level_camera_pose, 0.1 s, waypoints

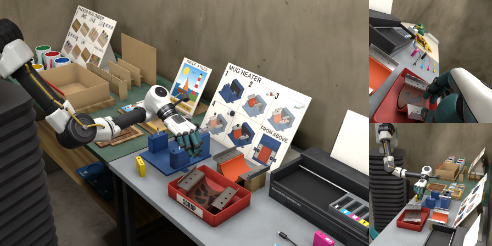R 27 818 1296, 25 92 -30, 59 -39 -71, 14, tips 15 32 124, 24 62 126, 6 61 125, -10 40 66, -21 39 59. Base. Camera 952, 0 48 88, 100 0 0
R507705574525592470559461429014t500500500i500500500m500500500r500500500l500500500 B500500500

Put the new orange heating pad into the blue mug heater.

R512704585517593467543463418014t500499500i500501500m500501500 B500501500
